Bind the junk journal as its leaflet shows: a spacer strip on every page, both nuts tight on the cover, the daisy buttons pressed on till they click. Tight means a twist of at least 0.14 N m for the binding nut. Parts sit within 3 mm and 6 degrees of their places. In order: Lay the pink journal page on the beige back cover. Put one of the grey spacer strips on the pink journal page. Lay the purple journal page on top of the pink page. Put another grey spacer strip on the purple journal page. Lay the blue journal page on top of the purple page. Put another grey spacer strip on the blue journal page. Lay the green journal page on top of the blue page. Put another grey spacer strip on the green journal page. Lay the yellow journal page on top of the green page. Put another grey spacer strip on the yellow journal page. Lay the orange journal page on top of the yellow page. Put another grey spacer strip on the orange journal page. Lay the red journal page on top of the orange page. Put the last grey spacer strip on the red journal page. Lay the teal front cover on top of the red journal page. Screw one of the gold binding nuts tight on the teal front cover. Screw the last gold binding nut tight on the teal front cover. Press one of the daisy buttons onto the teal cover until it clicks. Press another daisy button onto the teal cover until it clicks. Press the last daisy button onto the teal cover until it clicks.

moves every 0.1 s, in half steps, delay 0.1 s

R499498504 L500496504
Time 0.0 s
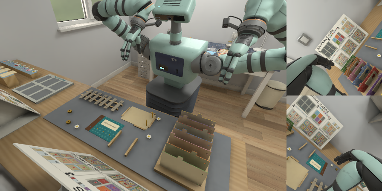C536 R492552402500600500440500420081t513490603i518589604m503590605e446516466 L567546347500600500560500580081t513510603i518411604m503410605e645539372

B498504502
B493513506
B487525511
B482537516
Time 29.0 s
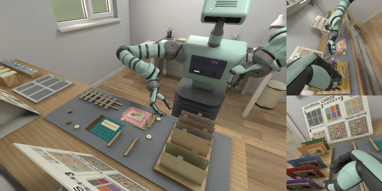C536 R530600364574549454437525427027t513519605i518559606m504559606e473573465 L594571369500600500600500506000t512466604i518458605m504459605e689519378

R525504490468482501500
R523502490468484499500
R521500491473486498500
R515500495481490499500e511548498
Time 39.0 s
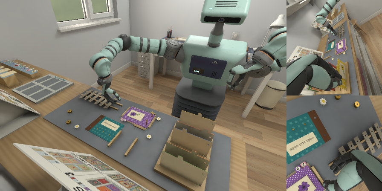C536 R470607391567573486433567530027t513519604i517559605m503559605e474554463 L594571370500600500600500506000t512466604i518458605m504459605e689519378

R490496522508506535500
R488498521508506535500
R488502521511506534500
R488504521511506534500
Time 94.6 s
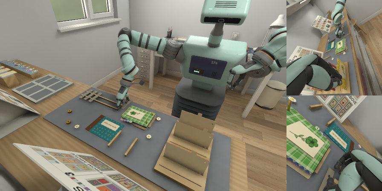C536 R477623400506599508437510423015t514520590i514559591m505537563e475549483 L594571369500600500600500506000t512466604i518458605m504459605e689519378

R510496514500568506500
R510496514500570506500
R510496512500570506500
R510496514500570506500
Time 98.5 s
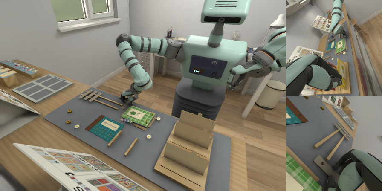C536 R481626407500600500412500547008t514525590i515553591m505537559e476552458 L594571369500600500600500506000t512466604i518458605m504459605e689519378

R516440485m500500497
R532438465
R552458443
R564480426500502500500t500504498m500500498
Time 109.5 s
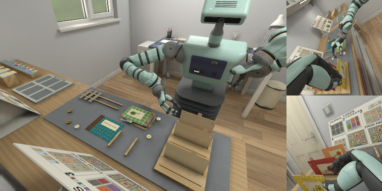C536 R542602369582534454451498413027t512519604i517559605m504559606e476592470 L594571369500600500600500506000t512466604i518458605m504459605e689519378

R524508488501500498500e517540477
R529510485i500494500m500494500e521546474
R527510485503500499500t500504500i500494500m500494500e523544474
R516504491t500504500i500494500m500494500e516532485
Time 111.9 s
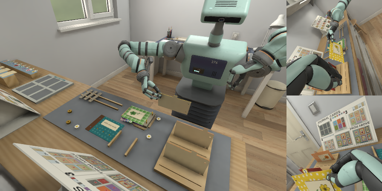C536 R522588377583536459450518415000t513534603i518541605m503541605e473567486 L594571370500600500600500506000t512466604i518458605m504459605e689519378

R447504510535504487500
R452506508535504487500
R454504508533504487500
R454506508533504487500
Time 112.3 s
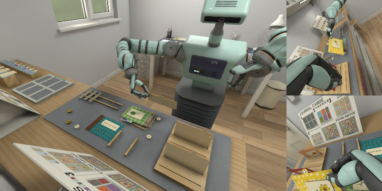C536 R507589380586537466451546426000t513534603i518541605m503541605e474564486 L594571369500600500600500506000t512466604i518458605m504459605e689519378

R453506506535504487500
R453506506534504489500
R453506506534506489500
R455508506532506489500
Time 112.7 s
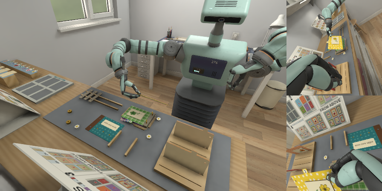C536 R496591381589536472455568442000t513534603i518542605m503541605e473564482 L594571369500600500600500506000t512466604i518458605m504459605e689519378

R457510505532504489500
R465516502535504487500
R470522499535504487500
R475530497534504489500t503530482i498478487m502488492
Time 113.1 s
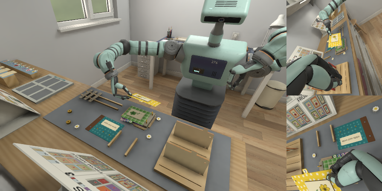C536 R487594382592532478461585464000t513534603i518542605m503541605e473565474 L594571369500600500600500506000t512466604i518458605m504459605e689519378

R481534495532504489500
R485538494532504489500
R488538493532504489500
R491532495529504492500
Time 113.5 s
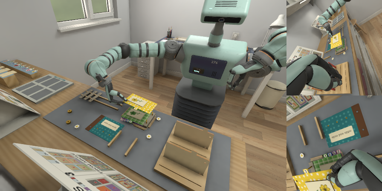C536 R482602381594528483470595487000t513534603i517542605m503541605e473567463 L594571369500600500600500506000t512466604i518458605m504459605e689519378

R495524496522504493500
R499512497512502496500
hold
hold
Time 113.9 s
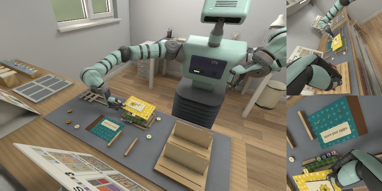C536 R480608380596524485476597504000t513534603i517542605m503541605e475569455 L594571369500600500600500506000t512466604i518458605m504459605e689519378

hold
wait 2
R504498501
hold
hold
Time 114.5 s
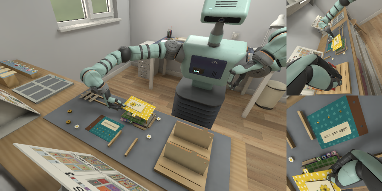C536 R480608380596525485476597504000t513534603i517542605m503541605e475569455 L594571369500600500600500506000t512466604i518458605m504459605e689519378

hold
R503502503497500503500
R503508503492502503500
R501510503492502503500
R501508503492502503500
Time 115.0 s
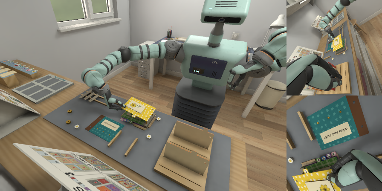C536 R480610380595526483474597501000t513534603i517542605m503541605e475570456 L594571369500600500600500506000t512466604i518458605m504459605e689519378

R501506503
R501506503
R502506501
R502508501
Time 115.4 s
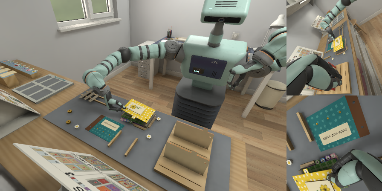C536 R480612380595527482473596499000t513534603i517542605m503541605e474571458 L594571369500600500600500506000t512466604i518458605m504459605e689519378

hold
hold
hold
R503504503499500502500t502530482i498477486m502488492
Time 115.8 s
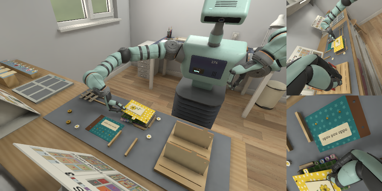C536 R480613380595527482473596499000t513534603i517542605m503541605e474572458 L594571369500600500600500506000t512466604i518458605m504459605e689519378

R503510503501500503500
R501512503501500503500
R502510501501500503500
R504504501
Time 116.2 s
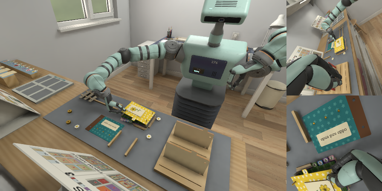C536 R480616380594528482471596499000t513534603i517542605m503541605e474573458 L594571369500600500600500506000t512466604i518458605m504459605e689519378

hold
hold
R501498503t501523488i498483490m501491494
R499498504t500508497i499494497m500497498
R499496504t500499500i500501500m500501500
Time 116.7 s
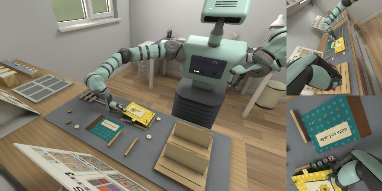C536 R480616380594529482471596500000t513534603i518542605m503541605e474573458 L594571369500600500600500506000t512466604i518458605m504459605e689519378

R497496503t500499500i500502500
R493496506t500499500i500502500m500502500
R493494508t500499500i500502500m500502500
R488490510t500495500i500506500m500507500
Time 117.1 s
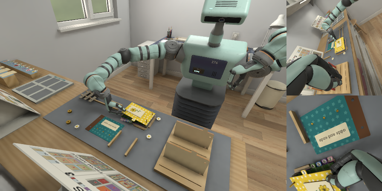C536 R479617381594529482471596500000t513531604i517544605m503543605e474573458 L594571369500600500600500506000t512466604i518458605m504459605e689519378

R483486511501502503500t500489500i500512500m501513500
R480474514504504512500t500489500i500513500m501514500
R478462519507506522500
R475462527511506528500m500505500
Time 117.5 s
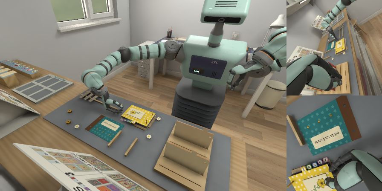C536 R475614383593533481467594501018t513523604i517554605m503554605e474570460 L594571369500600500600500506000t512466604i518458605m504459605e689519378

R473472532513508533500
R472480534513508533500
R471482536513508533500
R471484536513508533500
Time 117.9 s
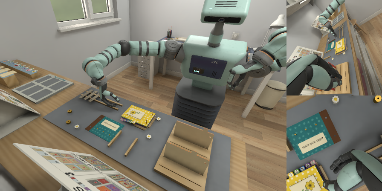C536 R468609389581555480447584512027t513520604i517559605m503559605e473562466 L594571369500600500600500506000t512466604i518458605m504459605e689519378

R469486535513508535500
R467490537513508535500
R465494536513508533500
R461498536513508533500
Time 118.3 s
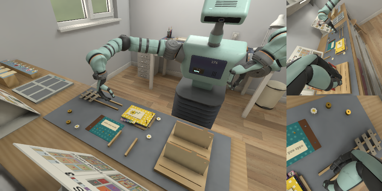C536 R460607397563575481429566524027t513519604i517559605m503559605e473556472 L594571369500600500600500506000t512466604i518458605m504459605e689519378

R459500536513508535500
R459502536513508535500
R459502536513508533500
R459502536513510533500
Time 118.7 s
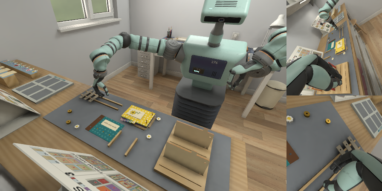C536 R450608405541590486416543534027t513519604i517559605m503559605e474554476 L594571369500600500600500506000t512466604i518458605m504459605e689519378

R459506536514510535500
R459514536514508535500
R459522534513508533500
R462530533512508530500
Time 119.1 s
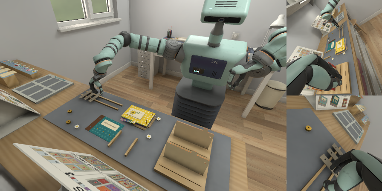C536 R439611413516599494411517543027t513519604i517559605m503559605e474553478 L594571369500600500600500506000t512466604i518458605m504459605e689519378

R470534527509506527500
R485522516505504515500
R497504507502502505500
R501496503
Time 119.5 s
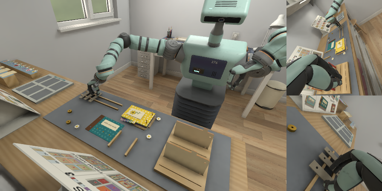C536 R432618419498600501412498548027t513519604i517559605m503559605e474556478 L594571369500600500600500506000t512466604i518458605m504459605e689519378

hold
R503498499
R503508499
R503518499
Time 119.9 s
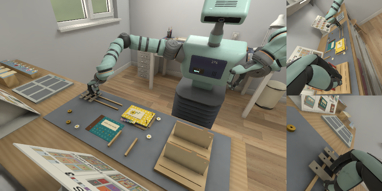C536 R432618419498600501412497548027t513519604i517559605m503559605e474556478 L594571369500600500600500506000t512466604i518458605m504459605e689519378

R503520499
R504516501
R504506501
hold
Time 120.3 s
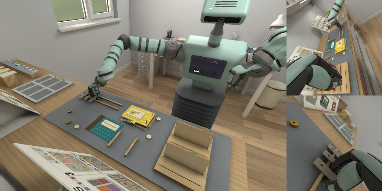C536 R432623419498600501412497548027t513519604i517559605m503559605e473558477 L594571369500600500600500506000t512466604i518458605m504459605e689519378

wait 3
Rt500504501i500496501m500495500
R501498503
Rt500504500i500496500m500495500
R502496501t500503500m500498500
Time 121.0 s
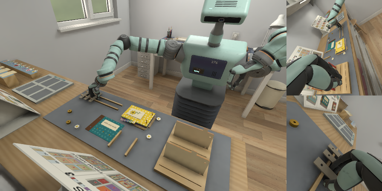C536 R432623419498600501412497548024t513521604i517557606m503557605e473558477 L594571369500600500600500506000t512466604i518458605m504459605e689519378

Rt500505499i500495499m500498500
Rt500506499m500499499
R502486501i500495499m500498499
R502464501t501506499m500498499
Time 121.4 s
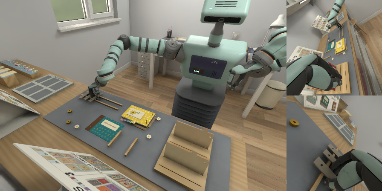C536 R432623419498600501412497548017t513524605i518553605m503554605e473558477 L594571369500600500600500506000t512466604i518458605m504459605e689519378

R512446496
R532438484
R556448470
R578474459
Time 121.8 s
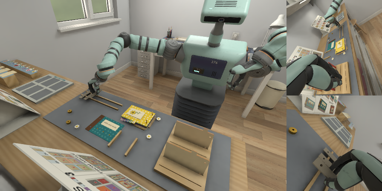C536 R435613417498600501412498548017t513524605i518553605m503554605e474554477 L594571370500600500600500506000t512466604i518458605m504459605e689519378

R589492450501500498500
R593498447e504490439
R593498447e510478429
R595496448e515474427
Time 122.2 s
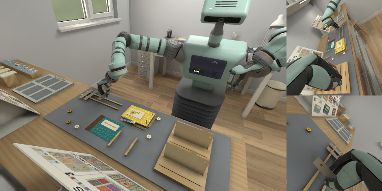C536 R453610406498600501412498548017t513524605i518553605m503554605e474552468 L594571369500600500600500506000t512466604i518458605m504459605e689519378

R595494448e519474426
R592496449e525478422
R592496449e530482420
R592496449e535488419
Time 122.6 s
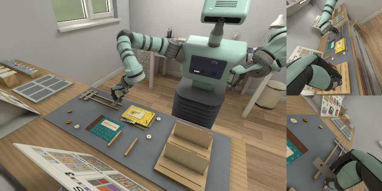C536 R473610395498600501412497548017t513524605i518553605m503554605e479546452 L594571369500600500600500506000t512466604i518458605m504459605e689518378

R591498451e535500424
R592496449e542500424
R592496449e550494425
R593498452
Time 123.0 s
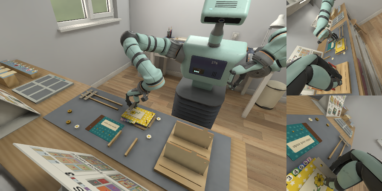C536 R493610383498600501412497548017t513524605i518553605m503554605e487544435 L594571369500600500600500506000t512466604i518458605m504459605e689519378

R580504458
R559510469
R534512483
R512504496
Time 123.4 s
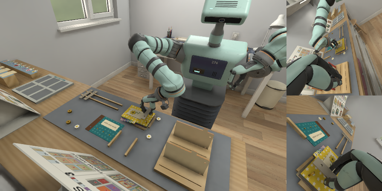C536 R510612373498600501412497548017t513524605i518553605m503554605e497545422 L594571369500600500600500506000t512466604i518458605m504459605e689519378

R501498503
hold
hold
hold
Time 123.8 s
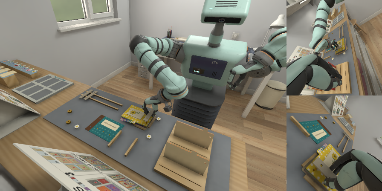C536 R512612372498600501412498548017t513524605i518553605m503554605e498545420 L594571369500600500600500506000t512466604i518458605m504459605e689519378

hold
R497498501
hold
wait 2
R500504506499498502500
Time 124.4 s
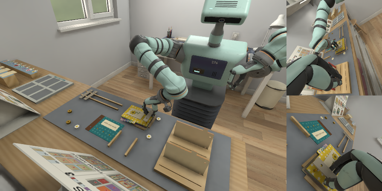C536 R512613372498600501412498548017t513524605i518553605m503554605e498546420 L594571369500600500600500506000t512466604i518458605m504459605e689519378

R499510508497498501500
R500508506
R499506504
R499506502
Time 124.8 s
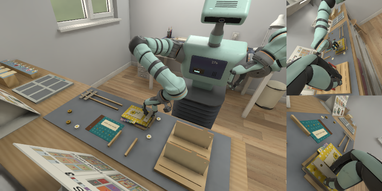C536 R512614373498600500412498547017t513524605i518553605m503554605e497547421 L594571369500600500600500506000t512466604i518458605m504459605e689519378

R501508503
hold
R499500502
hold
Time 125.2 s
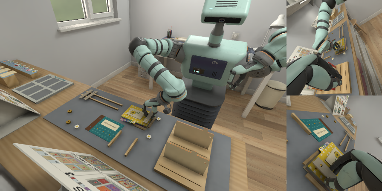C536 R512616373498600500412498547017t513524605i518553605m503554605e497548421 L594571369500600500600500506000t512466604i518458605m504459605e689519378

hold
R501502503
R501508503
R499510502
R499508502
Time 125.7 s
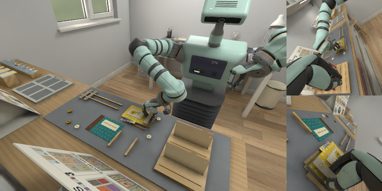C536 R512618373498600500412498547017t513524605i518553605m503554605e497549420 L594571369500600500600500506000t512466604i518458605m504459605e689519378

R501504503
hold
hold
hold
Rt500503499i500498499m500499500
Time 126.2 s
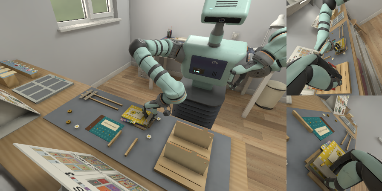C536 R512619373497600500412498547017t513524605i518553605m503554605e497550420 L594571369500600500600500506000t512466604i518458605m504459605e689519378

Rt500501500i500500501m500499500
Rt500499500i500501500m500501500
Rt500498500i500502500m500502500
Rt500498500i500503500m500503500
